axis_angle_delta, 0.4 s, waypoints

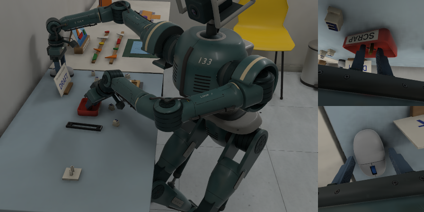R 266 -664 808, -4 5 -100, 70 71 1, 73. L 334 -313 812, 7 -64 -77, 100 10 1, 24. Base. Camera 1014 803 1585, -58 -63 -52, -74 67 3

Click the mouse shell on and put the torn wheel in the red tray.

right position: 0.0 0.0 1.4; rotation: 0.03 -0.07 -1.00 0.8; gripper: 7.4
left position: 0.0 0.1 1.3; gripper: 2.8
base: 0.0 0.0 0.0
